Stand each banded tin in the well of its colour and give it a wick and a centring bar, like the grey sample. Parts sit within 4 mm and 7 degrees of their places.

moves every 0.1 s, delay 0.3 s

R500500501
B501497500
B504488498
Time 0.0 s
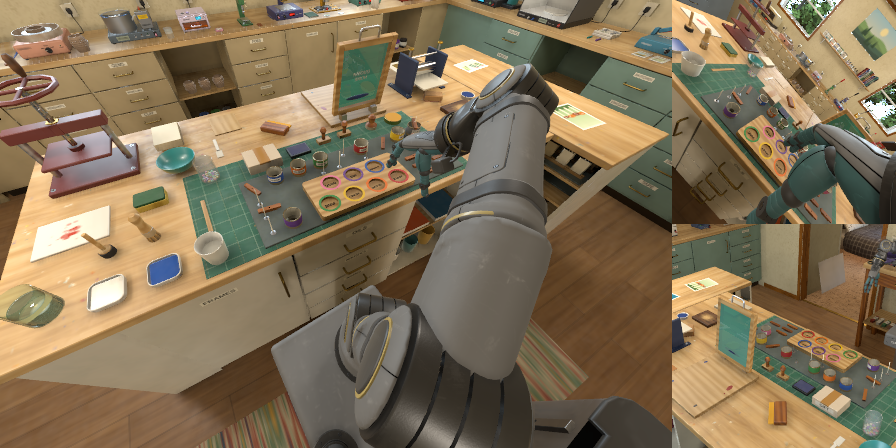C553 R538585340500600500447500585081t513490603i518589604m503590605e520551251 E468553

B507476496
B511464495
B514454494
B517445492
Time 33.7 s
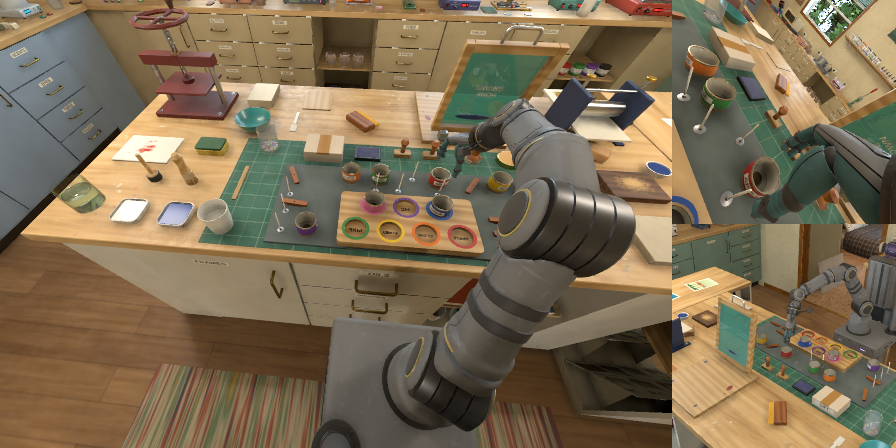C554 R577615385500600499475501597069t513499604i518580606m503580605e559554289 E506554

R500501500
hold
hold
R500505500
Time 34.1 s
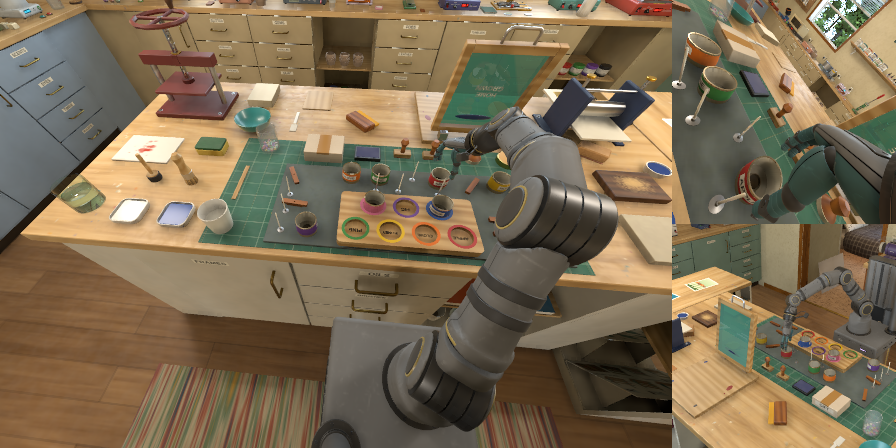C554 R578621388500600500471500596069t513499604i518580606m503580605e561557293 E506554

R500510500t500503500i500499499m500497500
R500517500t500505500i500497499m500495500
R501520500t500505500i500496500m500495500
R501520500t500505500i500494500m500495500
R501518500t500505500i500494500m500495500
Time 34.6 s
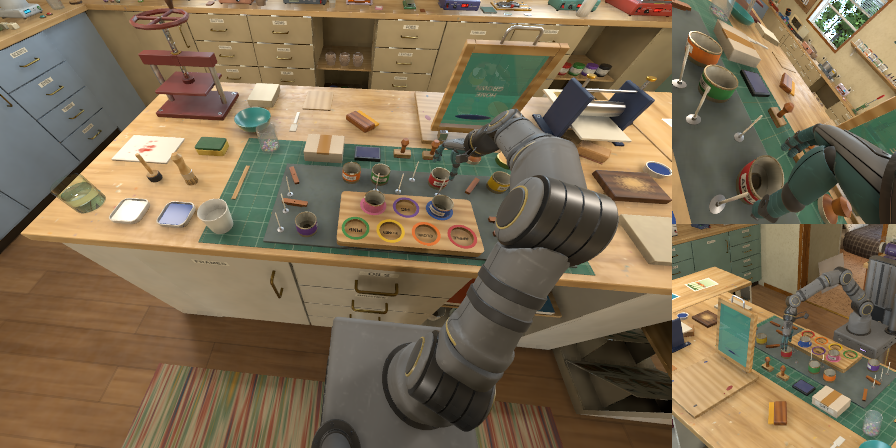C554 R578622388500600500471500596068t513499604i518579606m503579605e562557293 E506554

R500513500t500505500i500495500m501500500
R500508500t500505500i500495500m500502500
R500504500t500499500i500498500
Rt500504500i500498500m500497500
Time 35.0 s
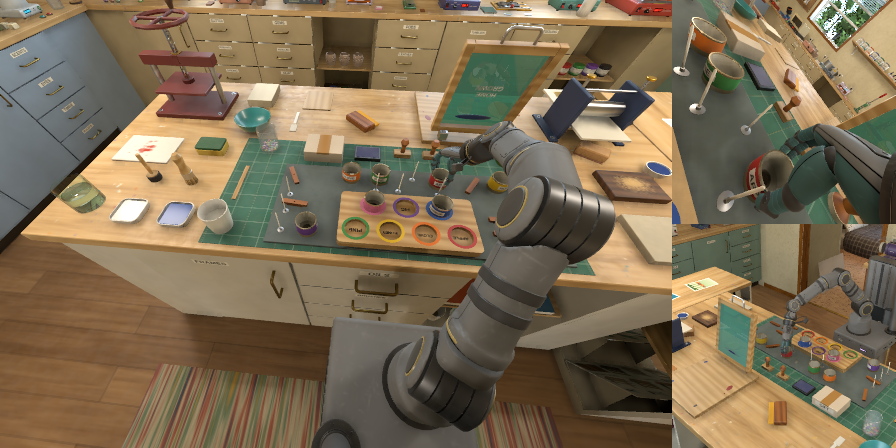C554 R578629388500600500471500596055t513505605i518573605m503573605e563558294 E506554

hold
hold
Ri500497500m500498500
R500498500t500505500
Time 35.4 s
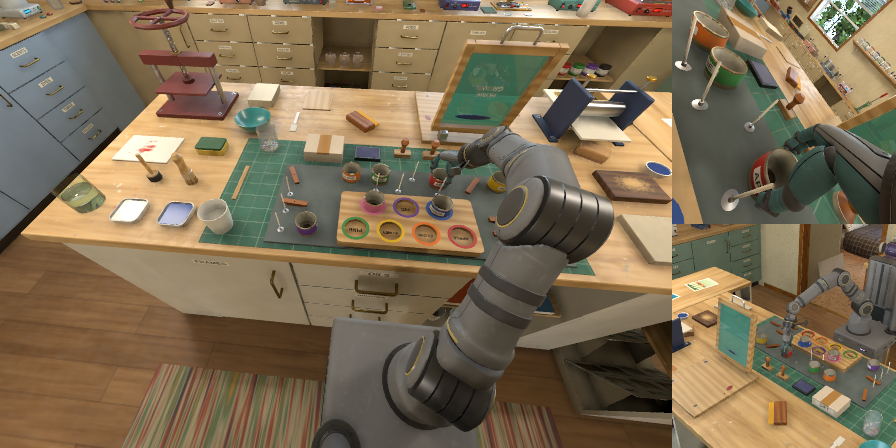C554 R578631388500600500471500596054t513506604i518571605m503574605e563559294 E506554

R500491500
R500480500
R500465500
R501452499500501500500
R501445494500502499500
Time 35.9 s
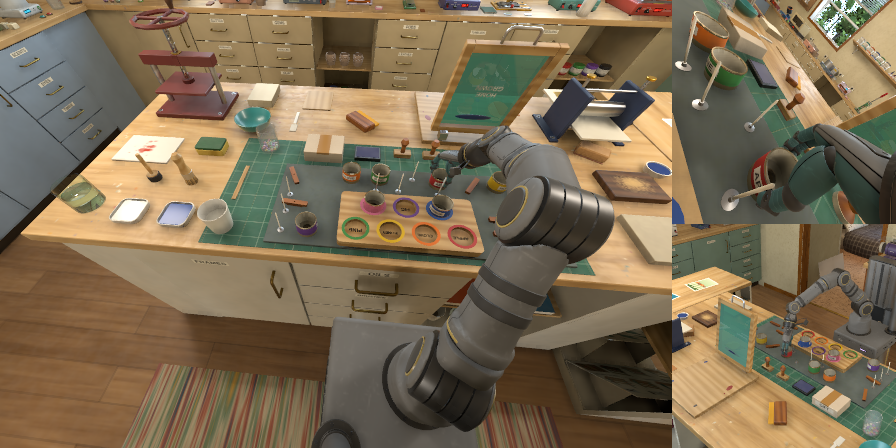C554 R578630388500600500471500596052t513507604i518571605m503572605e563559294 E506554

R501444485500504497500
R500459467501509497500
R501477450501515496500
R502494438501518496500
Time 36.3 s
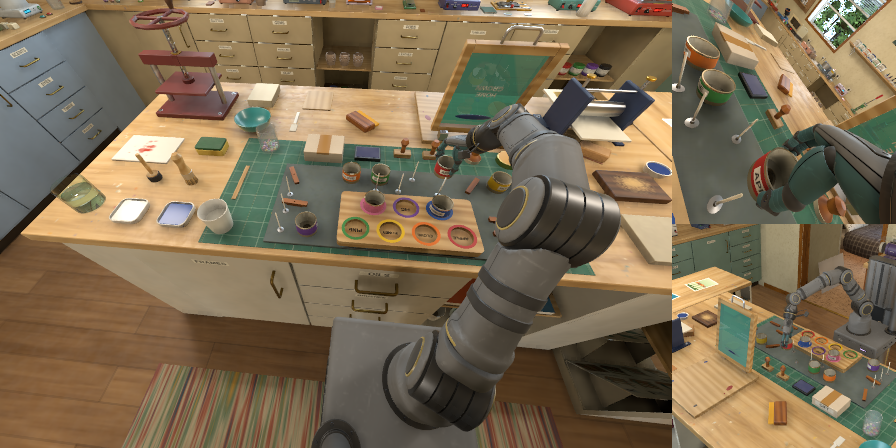C554 R578616388500600500472500596052t513507604i518571605m503572605e561556291 E506554

R502504434500519496500
R502511434499519496500
R503515435499519496500
R502520438499518496500
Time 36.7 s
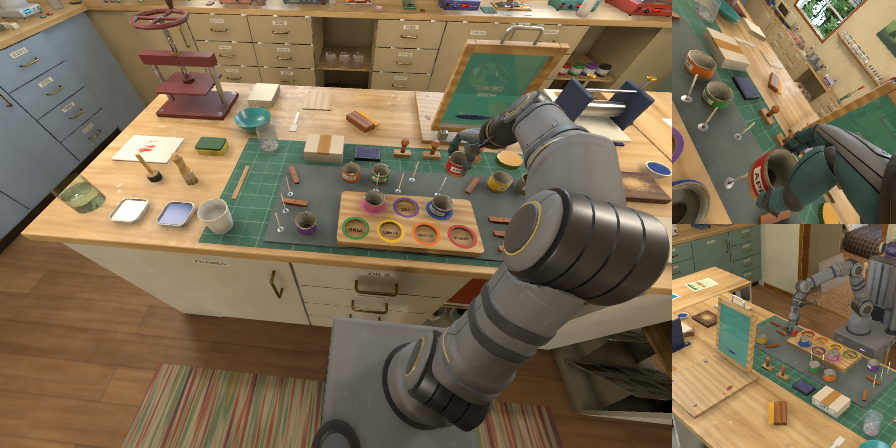C554 R579605373505600501486499599052t513507604i518571605m503572605e552547276 E506554

R502524443499517497500
R502529454499514498500
R502530467499510499500
R501527481
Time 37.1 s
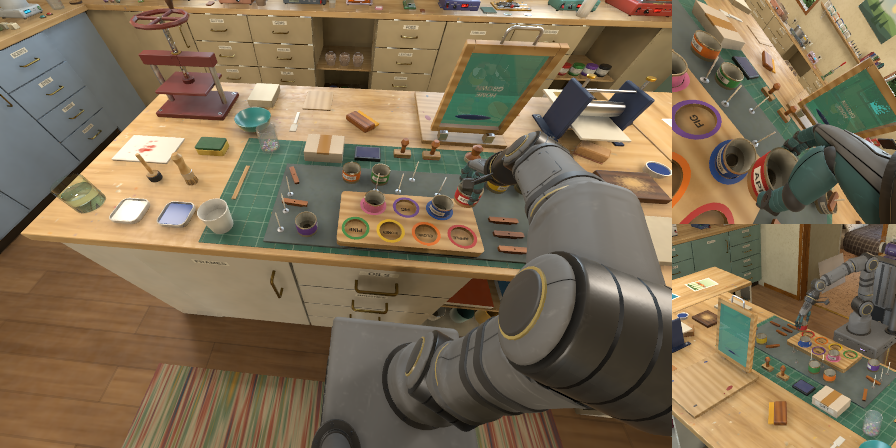C554 R580610351510600500509499600052t513507604i518571605m503572605e541543257 E506554

R501521491
R501512497499501500500
R501506500
Rt501504500i499497500
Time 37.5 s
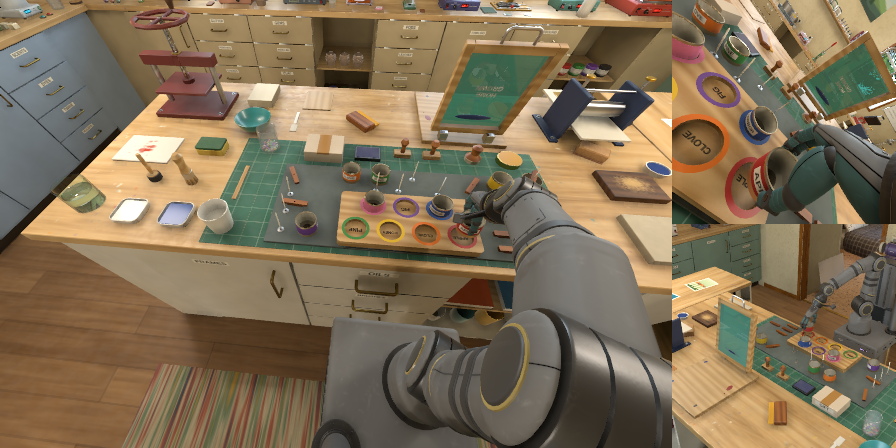C554 R580620337512599498522499598052t513507604i518571605m503572605e536544249 E506554

hold
hold
hold
hold
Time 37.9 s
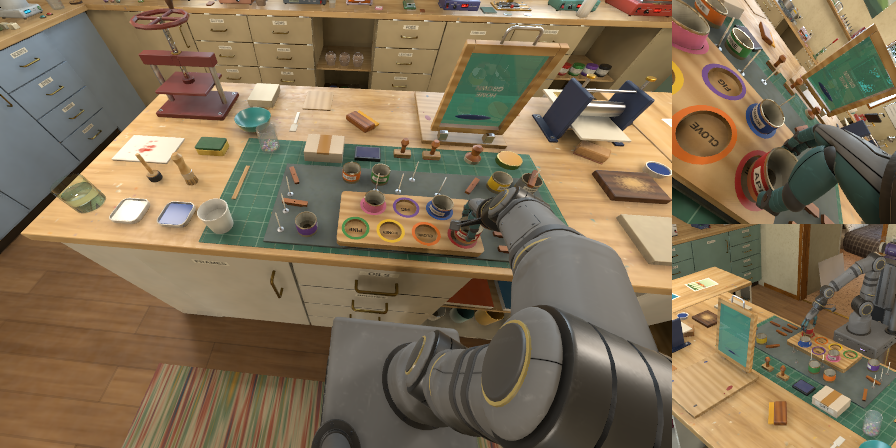C554 R580623337512599497523500597052t513507604i518571605m503572605e536544250 E506554

hold
R500502501
R499504502
R499506502
R499506501
R499505501
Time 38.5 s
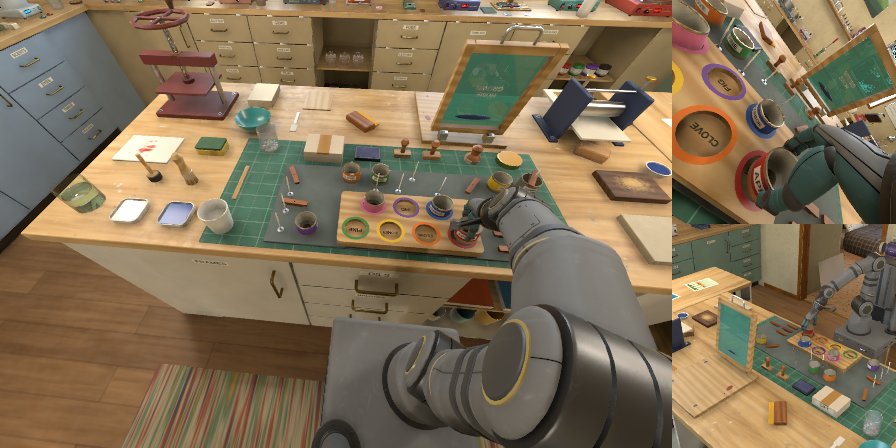C554 R580623337512599497523500597052t513507605i517571605m503572605e536544250 E506554

R498504501
R499503501501500503500
R502504500502500506500
R504505500502500509500
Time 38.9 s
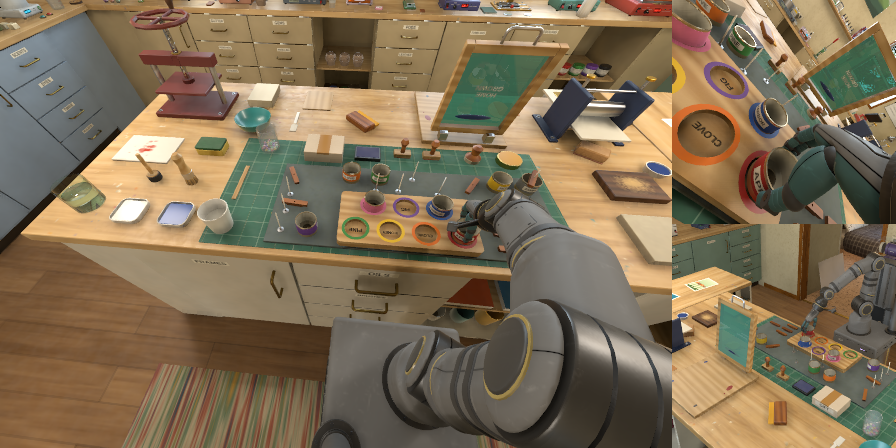C554 R580625337512599497523500597052t513507605i517571605m503572605e537543251 E506554

R505506500502500509500
R503505500501500507500
R502503500
Rt499504500i500497500
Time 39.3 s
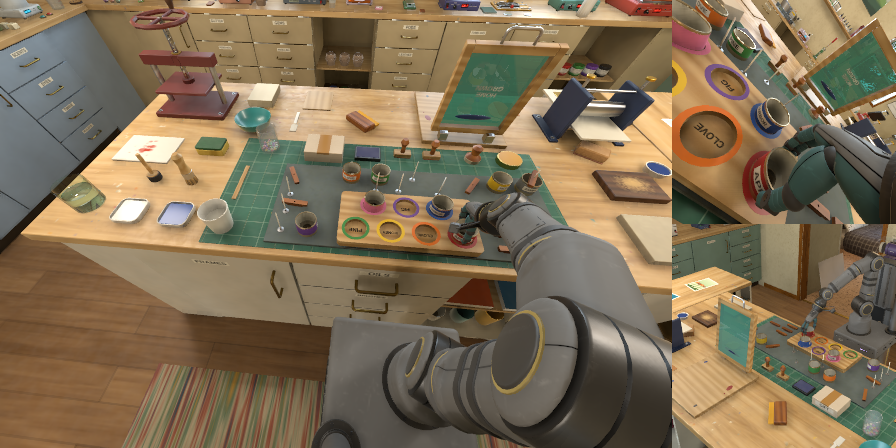C554 R580626337506600499523500597052t513507605i517571605m503572605e539543252 E506554

hold
hold
Rt500502500i500499500m500499500
R500499500t501500500i499500500m500499500
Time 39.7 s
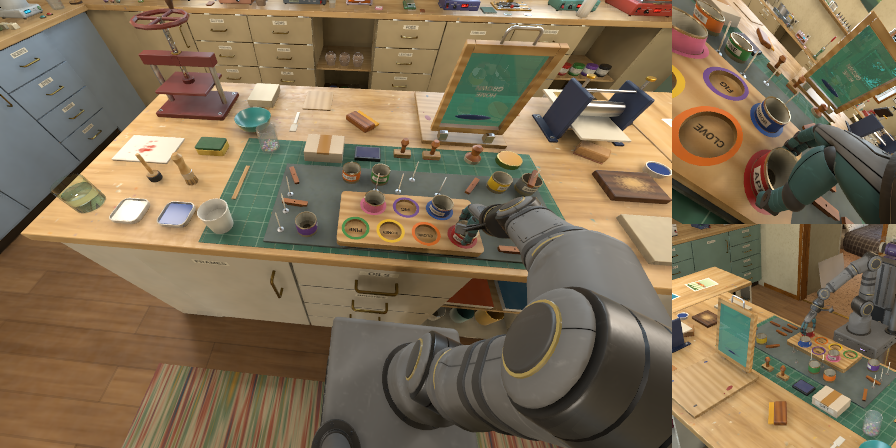C554 R580628337500600500523500597052t513507605i517571605m503572605e541543253 E506554

R500498500t501499500i500501500m500501500
R500496501t500498500i500502500m500502500
R501489501t500498500i500503500m500503500
R501480501t500497500i500503500m500504500
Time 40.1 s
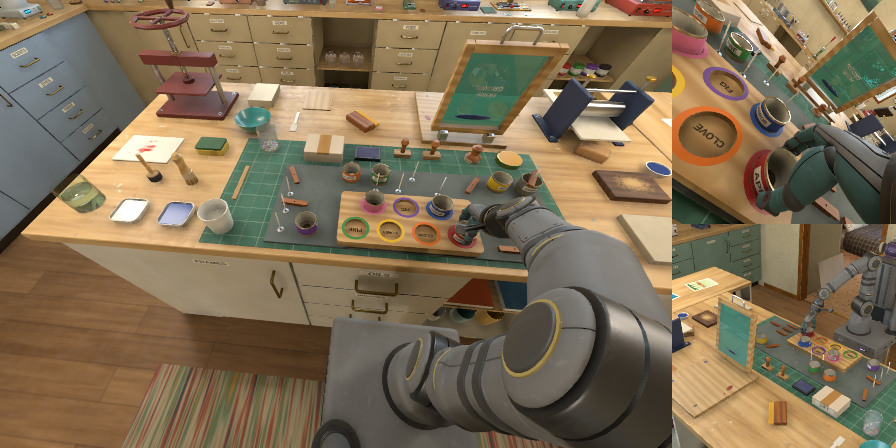C554 R580628337500600500523500597053t513506604i517571605m503572605e541543253 E506554

R504467504t500493500i500507500m500507500
R508460509t500494500m500505500
R520462522500502500500
R532471534500503500500
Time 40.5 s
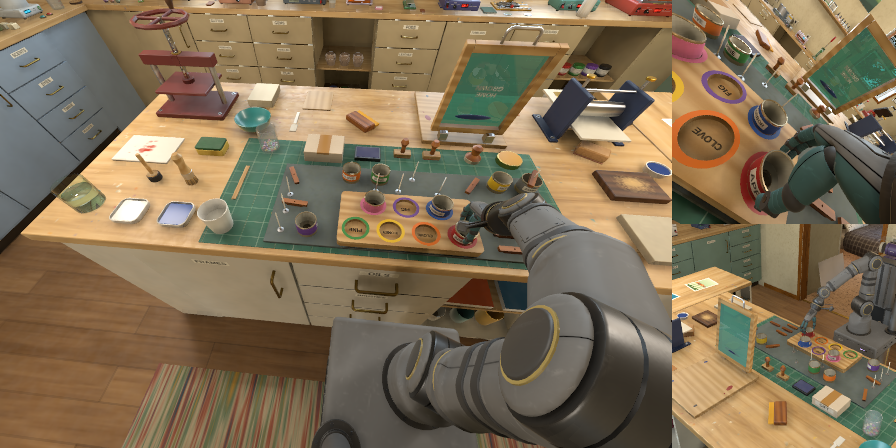C554 R580624337500600500523500597058t513504605i517574605m503575605e540543251 E506554

R541483544500504500500
R544492548500504500500
R545498550500504500500
R545501550501504500500
